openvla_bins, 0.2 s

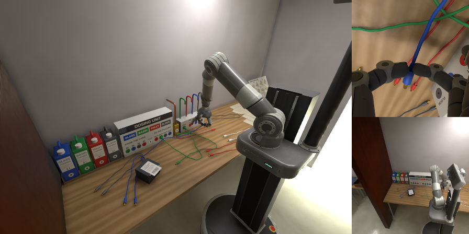R 238 72 1364, 1 82 57, -78 -35 51, 5, tips 0 -14 158, 30 95 176, 0 14 160, -30 95 176. Base. Camera 841, -1 -88 -48

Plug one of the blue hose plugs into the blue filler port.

159 119 148 130 122 125 0 128 128 128 128 128 128 128 128 128 128 128 128 128 128 128
